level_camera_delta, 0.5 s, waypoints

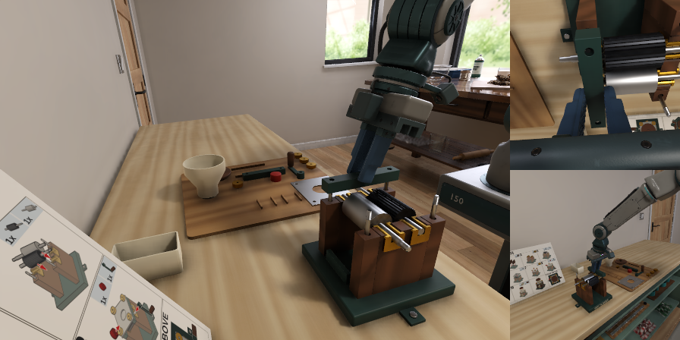R 156 179 398, -31 95 -9, 27 0 -96, 19. Base. Camera 342, -2 39 92, 100 6 0

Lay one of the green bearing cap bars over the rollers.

R499502500500500500490 B500500500
